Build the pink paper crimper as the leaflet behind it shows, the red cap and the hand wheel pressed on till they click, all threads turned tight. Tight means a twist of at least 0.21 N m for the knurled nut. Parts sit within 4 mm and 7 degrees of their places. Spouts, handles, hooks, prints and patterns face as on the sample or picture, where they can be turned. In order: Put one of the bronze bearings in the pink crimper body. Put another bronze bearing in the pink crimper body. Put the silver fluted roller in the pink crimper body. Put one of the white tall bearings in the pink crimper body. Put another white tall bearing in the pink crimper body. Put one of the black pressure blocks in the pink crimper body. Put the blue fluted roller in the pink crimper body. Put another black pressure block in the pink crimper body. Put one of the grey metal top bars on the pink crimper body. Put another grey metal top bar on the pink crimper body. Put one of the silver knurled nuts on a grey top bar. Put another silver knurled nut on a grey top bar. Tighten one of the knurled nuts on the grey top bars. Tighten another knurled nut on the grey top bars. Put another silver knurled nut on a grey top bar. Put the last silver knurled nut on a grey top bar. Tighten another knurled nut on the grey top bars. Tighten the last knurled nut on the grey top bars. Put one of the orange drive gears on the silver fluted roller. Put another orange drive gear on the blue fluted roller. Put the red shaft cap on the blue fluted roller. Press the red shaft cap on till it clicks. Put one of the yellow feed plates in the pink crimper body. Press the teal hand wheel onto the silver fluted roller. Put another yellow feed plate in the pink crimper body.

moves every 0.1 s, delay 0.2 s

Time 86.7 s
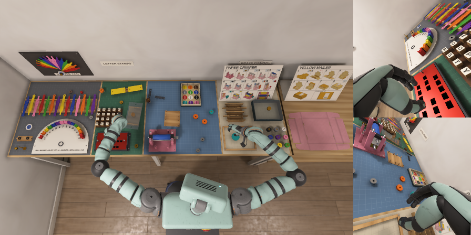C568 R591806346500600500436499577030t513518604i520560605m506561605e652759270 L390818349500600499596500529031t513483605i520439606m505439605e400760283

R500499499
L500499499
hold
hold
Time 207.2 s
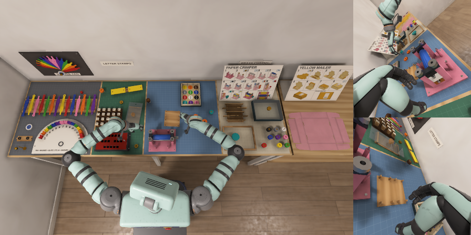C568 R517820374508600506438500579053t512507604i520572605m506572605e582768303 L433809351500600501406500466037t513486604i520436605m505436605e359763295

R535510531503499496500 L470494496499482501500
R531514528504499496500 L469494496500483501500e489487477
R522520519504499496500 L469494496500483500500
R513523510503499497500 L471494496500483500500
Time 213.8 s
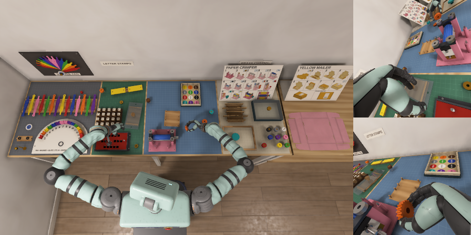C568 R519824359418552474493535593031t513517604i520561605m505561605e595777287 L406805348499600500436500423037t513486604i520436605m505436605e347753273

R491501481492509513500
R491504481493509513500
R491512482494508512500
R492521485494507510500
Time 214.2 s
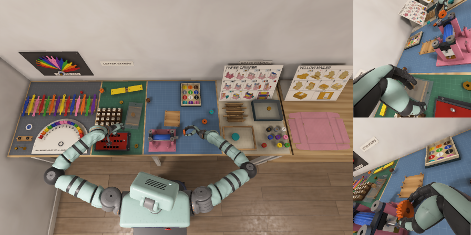C568 R515824350407532482498544590031t513517604i520561605m505561605e599779281 L406805348499600500436500423037t513486604i520436605m505436605e347753273

R494530491496504506500
R495533496
R493526498
R491515499
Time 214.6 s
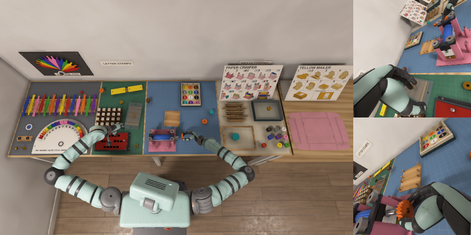C568 R512835346402519488500550586031t513517604i520561605m505561605e599788277 L406805348499600500436500423037t513486604i520436605m505436605e347753273

R494506499
Rt502526492
R500498499
hold
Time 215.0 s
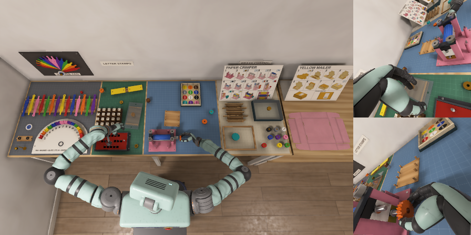C568 R509841346403519488499550586031t513517604i520561605m505561605e597795278 L406805348499600500436500423037t513486604i520436605m505436605e347753273

hold
R498500499500501501500
R496501498501502502500
R495500498501502502500
R495499499
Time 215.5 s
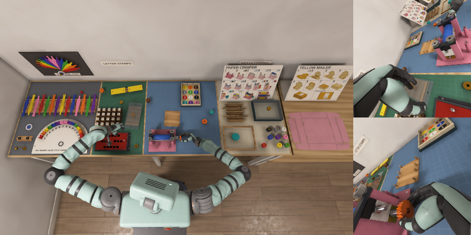C568 R509841346402518489500550586031t512517604i520561605m505561605e597795278 L406805348499600500436500423037t513486604i520436605m505436605e347753273

R495499499
R494499499
R494498499
R495498499
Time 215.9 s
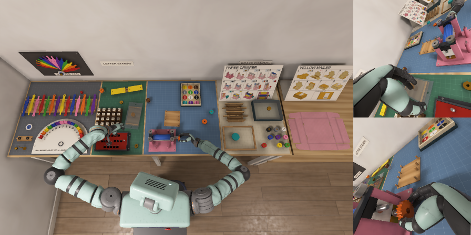C568 R507842346402517491500550587031t512517604i520561605m505561605e596796279 L406805348499600500436500423037t513486604i520436605m505436605e347753273

R495499499
R494498499
R494498499
R495499499
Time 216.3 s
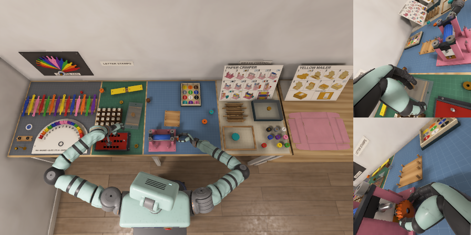C568 R504842346402517491500550587031t512517604i520561605m505561605e595796281 L406805348499600500436500423037t513486604i520436605m505436605e347753273

R495499498
R495498498
R495498499
R495499499
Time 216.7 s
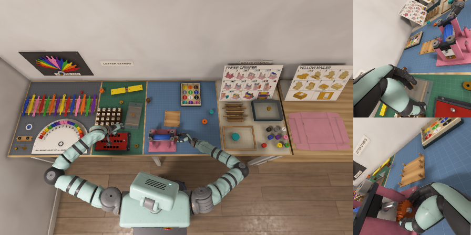C568 R502842345402517491500550587031t512517604i520561605m505561605e594794283 L406805348499600500436500423037t513486604i520436605m505436605e347753273

hold
R498498499
hold
hold
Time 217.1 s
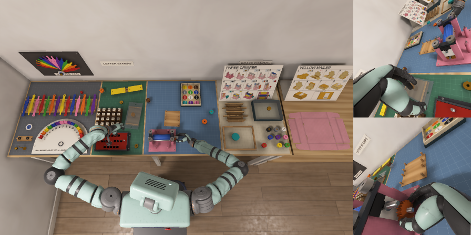C568 R500842345402517491500550587031t512517604i520561605m505561605e593793285 L406805348499600500436500423037t513486604i520436605m505436605e347753273

R499498499t502520495i498489498m501491498
R500498499t501507499i499496499m500497499
Rt500499500i500501500m499500500
R500499499t500499500i500501500m499501500
R501499499t500499500i500502500m500502500
Rt500499500i500502500m500502500
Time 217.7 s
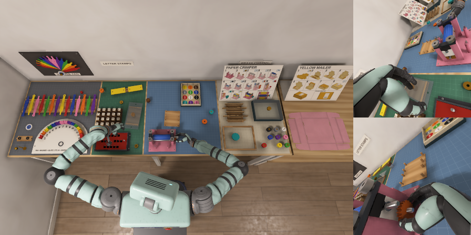C568 R500842346402517491500550587034t511516604i520562605m505562605e593793285 L406805348499600500436500423037t513486604i520436605m505436605e347753273

R502498499t500494500i500506500m500505500
R505498499t501493500i500506500m501506500
R510499499t501495500i500504500m501504500
R516498499t501498500
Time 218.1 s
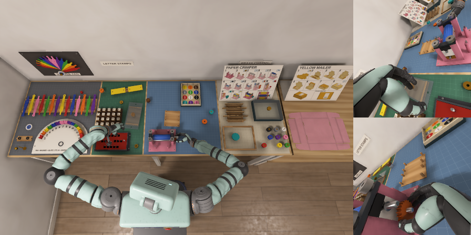C568 R500842345402517491500550587039t511513604i520565605m504565605e594794284 L406805348499600500436500423037t513486604i520436605m505436605e347753273

R523496500t501500500e508505484
R526491500
R518475500
R509461501501499498500t500498500i500503500m500503500
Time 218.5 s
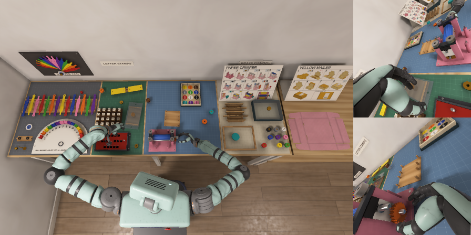C568 R508841346402517491501550587048t512509604i520569605m505569605e596796278 L406805348499600500436500423037t513486604i520436605m505436605e347753273

R509464506504495493500t500497500
R512475511507492489500m500503500
R514486514508490488500
R515494515508490487500
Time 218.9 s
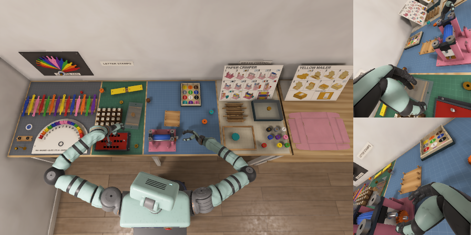C568 R514829347403522488500547588051t513508604i520571605m505571605e600785277 L406805348499600500436500423037t513486604i520436605m505436605e347753273

R516497514508490486500
R515497513508491486500
R514497513508491487500
R514497513508490487500
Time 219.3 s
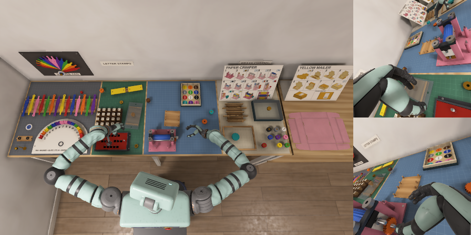C568 R521826353412543478495537593053t513506604i520572605m505572605e599780280 L406805348499600500436500423037t513486604i520436605m505436605e347753273

R514497514508490486500
R514497514508491486500
R514498513508491486500
R514498512508491486500
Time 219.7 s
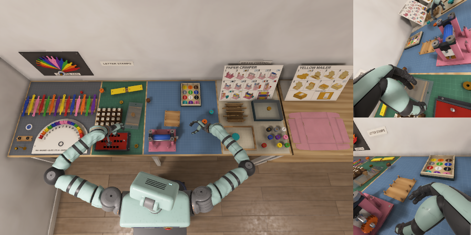C568 R527826359425560473488528595053t513506604i520572605m505572605e597779285 L406805348499600500436500423037t513486604i520436605m505436605e347753273

R514497512508491487500
R514497513508490487500
R514498513508490486500e492495511
R513498512508491486500e493494509
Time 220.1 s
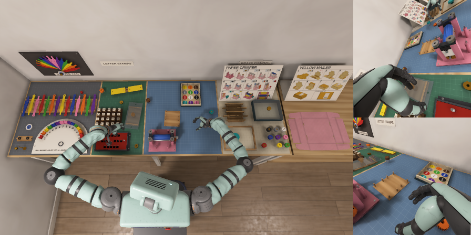C568 R535826366446579472478519596053t513506604i520572605m505572605e594777289 L406805348499600500436500423037t513486604i520436605m505436605e347753273

R513498512509491487500
R514498512509490487500
R514498512508491486500
R513499512508491486500
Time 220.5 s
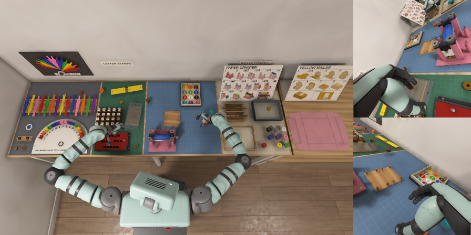C568 R542827372468592476467513594053t513506604i520572605m505572605e592775293 L406805348499600500436500423037t513486604i520436605m505436605e347753273

R513499512508491486500
R514499511508491487500
R512502509509490488500
R509505507510490488500
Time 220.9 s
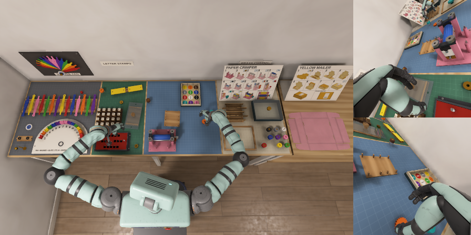C568 R549827378491598484457510589053t513506604i520572605m505572605e589775296 L406805348499600500436500423037t513486604i520436605m505436605e347753273

R505510504512490490500
R502514500512489492500
R501515498511490493500
R500513498510492495500
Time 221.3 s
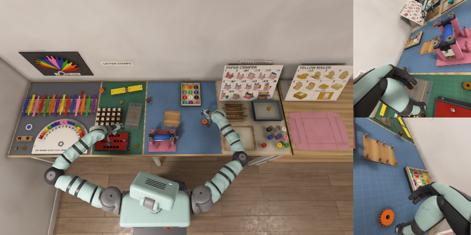C568 R554830382510599500444506583053t513506604i520572605m505572605e589776296 L406805348499600500436500423037t513486604i520436605m505436605e347753273

R499508498506495497500
hold
hold
R500498499
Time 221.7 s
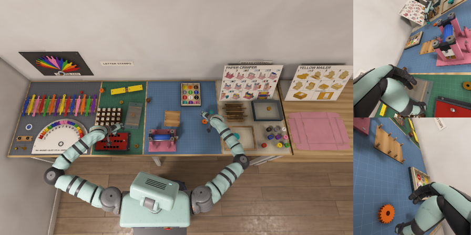C568 R554836382517597515435500576053t513506604i520572605m505572605e591780293 L406805348499600500436500423037t513486604i520436605m505436605e347753273

R500499499
R500506498500501501500
R500514498
R501523499
R501529499
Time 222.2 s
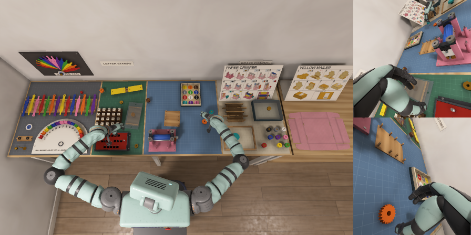C568 R554838382517597515435500576053t513506604i520572605m505572605e591781293 L406805348499600500436500423037t513486604i520436605m505436605e347753273

R499524498
R500516498
R500507499
hold
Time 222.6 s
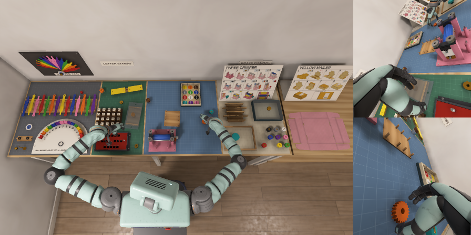C568 R554849382517598515435500576053t513506604i520572605m505572605e589787293 L406805348499600500436500423037t513486604i520436605m505436605e347753273

hold
R500499499t500504500i500497500m500497500
Rt500506500i500495500m500495500
Ri500495500m500495500
Rt500505500i500495500m500495500
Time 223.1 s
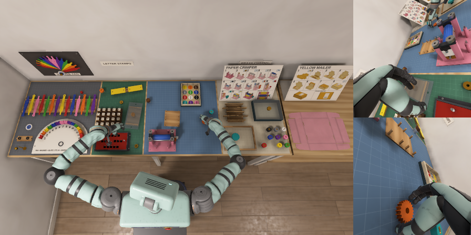C568 R554851382517597515435500576052t513507604i520571605m505572605e589788293 L406805348499600500436500423037t513486604i520436605m505436605e347753273

Rt500504500i500495500m500495500
Rt500504500i500495500m500495500
Rt500504500i500495500m500495500
Rt500504500i500495500m500495500
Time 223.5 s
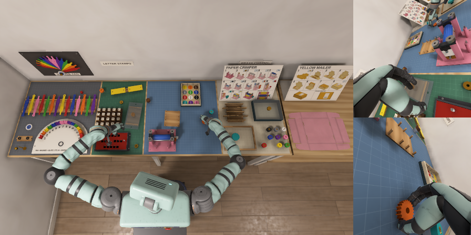C568 R554851382517597515435500576039t513513604i520565605m505565605e589788293 L406805348499600500436500423037t513486604i520436605m505436605e347753273

Rt500499500i499500500m500495500
Rt500501500i499499500m500499500
Rt501512498i499495499m500496499
Rt502522495i499489498m500492497
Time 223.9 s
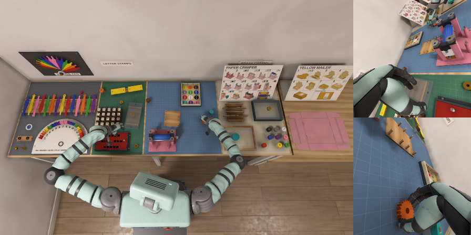C568 R554851382517597515435500576034t513514605i520562606m505560605e589788293 L406805348499600500436500423037t513486604i520436605m505436605e347753273

Ri499490498
Rt501520495i499488497m500490496
Rt501520495
Rt501521495
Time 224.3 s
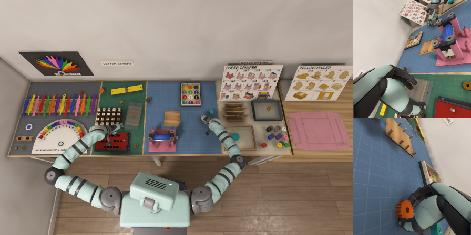C568 R554851382517597515435500576031t513517604i520561605m505560605e589788293 L406805348499600500436500423037t513486604i520436605m505436605e347753273

hold
Rt502522494
Rt503523494i498488497m499490497
Rt503524493
